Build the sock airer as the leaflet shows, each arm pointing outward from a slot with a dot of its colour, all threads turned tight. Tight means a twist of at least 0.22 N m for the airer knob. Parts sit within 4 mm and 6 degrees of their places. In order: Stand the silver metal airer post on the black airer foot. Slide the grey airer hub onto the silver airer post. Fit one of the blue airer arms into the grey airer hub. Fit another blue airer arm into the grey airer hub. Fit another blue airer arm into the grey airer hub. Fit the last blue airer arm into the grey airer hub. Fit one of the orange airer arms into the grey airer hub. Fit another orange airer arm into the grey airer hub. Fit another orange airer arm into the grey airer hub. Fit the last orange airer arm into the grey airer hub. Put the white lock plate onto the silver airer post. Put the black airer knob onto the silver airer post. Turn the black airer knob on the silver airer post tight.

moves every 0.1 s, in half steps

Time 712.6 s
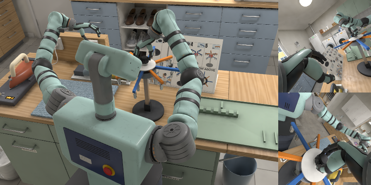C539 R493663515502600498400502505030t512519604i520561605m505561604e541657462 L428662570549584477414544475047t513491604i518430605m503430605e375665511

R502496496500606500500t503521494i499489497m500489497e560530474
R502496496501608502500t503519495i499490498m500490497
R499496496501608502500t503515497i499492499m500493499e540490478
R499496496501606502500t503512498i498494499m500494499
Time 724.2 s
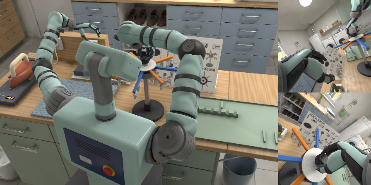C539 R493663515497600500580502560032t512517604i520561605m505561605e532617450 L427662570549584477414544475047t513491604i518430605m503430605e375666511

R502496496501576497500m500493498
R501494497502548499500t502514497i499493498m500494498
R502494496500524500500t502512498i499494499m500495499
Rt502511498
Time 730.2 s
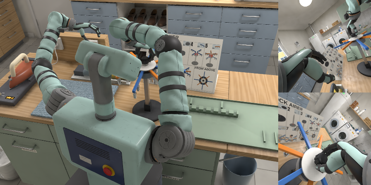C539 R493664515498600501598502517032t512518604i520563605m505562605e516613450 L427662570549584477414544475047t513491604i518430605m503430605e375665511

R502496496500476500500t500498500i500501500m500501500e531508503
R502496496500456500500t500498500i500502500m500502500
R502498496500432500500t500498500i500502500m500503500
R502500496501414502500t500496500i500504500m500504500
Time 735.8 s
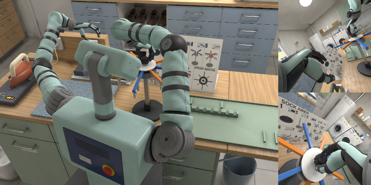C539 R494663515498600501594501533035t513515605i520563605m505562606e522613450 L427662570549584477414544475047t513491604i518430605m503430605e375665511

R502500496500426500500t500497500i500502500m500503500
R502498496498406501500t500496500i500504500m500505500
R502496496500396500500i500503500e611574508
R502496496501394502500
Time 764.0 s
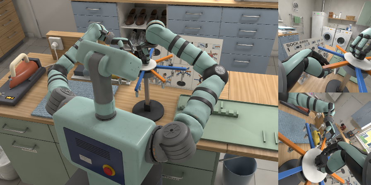C539 R494664516500600500462500592029t509518604i521560605m505561605e558646452 L475672545544559432416500446009t513472604i518450606m503451606e388678516

R502496496
Lt500497500
Rt511529490i498485496m499485495 Lt500494499i500505498m500502499
R502496496500504500500 Lt501491498i500508498m500504499
R501496497500510500500i497485496 Lt500493498i500507498m500503499
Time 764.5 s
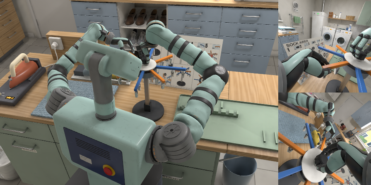C539 R494664516500600500462500593030t510518604i521560605m505560605e558646452 L475672544544559432416500446008t513471604i518450606m503451605e388678516

R501496497502516499500m500486495 Lt500496498i499505498m500502499
R502496496502520499500 Lt500497499i499504498
R502496496500520500500t511528490m500487495 Lt500498500i500504499m500501500
R501496497500516500500 Lt500497499i500505499m500502499
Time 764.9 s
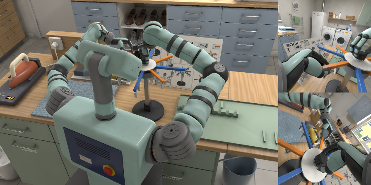C539 R494664516500600500474500596030t510518604i520560605m506560605e558643451 L475672544544559432416500446008t513471604i518450606m503450605e388678516

R502498499500510500500 Lt501495498i500506498
Lt501496499i500505498
R502496496t512529489 Lt500497500i500504499m500501500
Lt500495499i499506498m501502499
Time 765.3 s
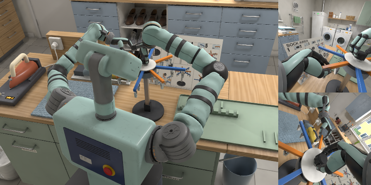C539 R494664516500600500477500597030t511518604i520560605m506560605e557642451 L475672544544559432416500446008t513471604i518450606m503450605e388678516

hold
Lt500497499i499505499
R501496497500508500500t512530489i497484495m499487495 Lt500498499i500504499m500501500
R501496497500516500500
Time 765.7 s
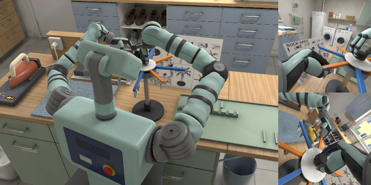C539 R494664516500600500479500598030t512518604i520560605m506560605e557642451 L475672544544559432416500446008t513471604i518450606m504450605e388678516

R501496497500518500500 Lt500499500i500503499
R501496497500518500500t511531488i497483495m499487495
R501496497502514499500
R501496497502510499500t511532488m499488496 Li500502499
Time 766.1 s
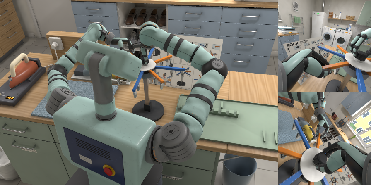C539 R494664516500600500489500599029t512518604i520561605m505558604e556639451 L475672545544559432416500446009t513472605i518451606m504450606e388678516

hold
Rm500492498
Rt509530489m500494498 Lt501498499i500501500
hold
Rt507523492i499486496m500495498
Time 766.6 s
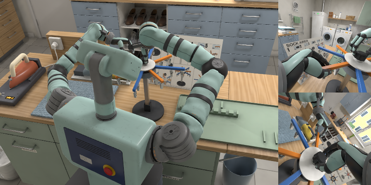C539 R495664516501600500491500600027t515519604i519561605m504555604e556638451 L475672544544559432416500446010t512474605i518451606m504451606e388678516

R495498496499494503500t503509498i500495499m500498499 Lt501497499
R498498497501488502500t500499500i500501500m500501500 Lt501494499i500502499m500501499
R498498497500488500500t500499500m500501500 Lt502492498i500503499m500502499
R498496497500488500500t500499500i500501500m500502500 Lt502492498
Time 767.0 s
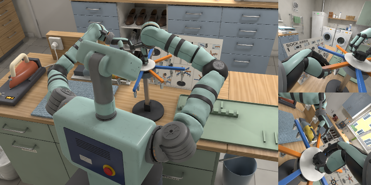C539 R494664516500600500484500599032t514516605i519563605m504557604e557640451 L475672544544559432416500446008t512473604i518452605m504451605e388678516

R498496497500492500500t500499500i500502500m500502500
R499496496500496500500t501495500i500505500m500505500
R499484496t500490500i500511500m501513501
R501468494t499492500i501508500m501515501 Lt501494499
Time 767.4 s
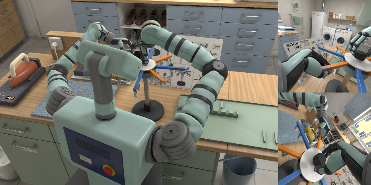C539 R494662516500600500481500598047t514509605i519571606m505567605e557640451 L475672544544559432416500446008t513472604i518451605m504451605e388678516

R503446493t498496500i501503500m501509501
R506430487i501498500m501502500 Lt501495499
R516432466t499501500m500498500 Lt501496499m500501500
R525442445 Li499502500
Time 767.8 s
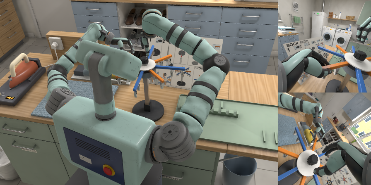C539 R496649511500600501481500598051t513507605i520571606m505571605e556632448 L475672545544559432416500446009t513472605i518451606m504451606e388678516

R531460438m500499500 Lt501497499
R527476443e532494469
R520488458 Lt501498499i500502499m500501499
R514492474
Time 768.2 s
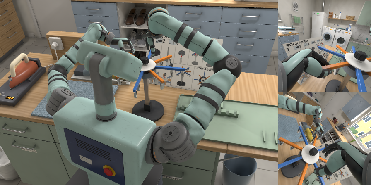C539 R502644501500600501481499598050t513508605i520570606m505571605e563629441 L475672544544559432416500446009t513473605i518451606m504451605e388678516

R507494486 Lt500498500
Lt500496500
Lt501492498i500504498m500502499
Lt501494498i500503499m500501500
Lt501496499
Lt500499500i500501500
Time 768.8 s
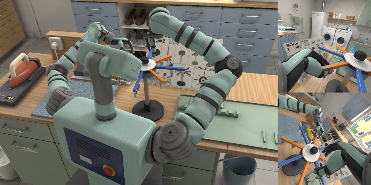C539 R502644500500600500481500598050t513508605i520570606m505571605e564629440 L475672544544559432416500446009t513472605i518451606m503451606e388678516

L501494497t500501501i499500500m500500499
Lt500502500i500499500m500499500
Lt500502500i500498500m500497500
L501494497t500502500i500497500m500497500
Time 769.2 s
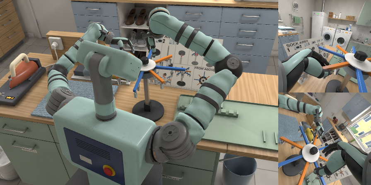C539 R502644500500600500481500598050t513508605i520570606m505571605e564629440 L475672544544559432416500446013t513475605i518449606m503449605e388678516

L501490497t500505500i500494500m500495500
L501480494t500506500i500492500m500493500
L499466496t500504499
L496450501i500497500
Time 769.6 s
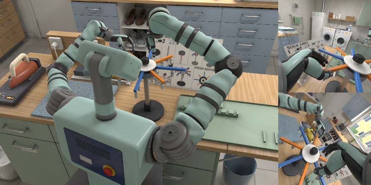C539 R502644500500600500481500598050t513508605i520570606m505571605e564629440 L475667545544559432416500446025t512480605i518442606m503442605e388676516

L488440508
L469444526
L448456542
L447472543
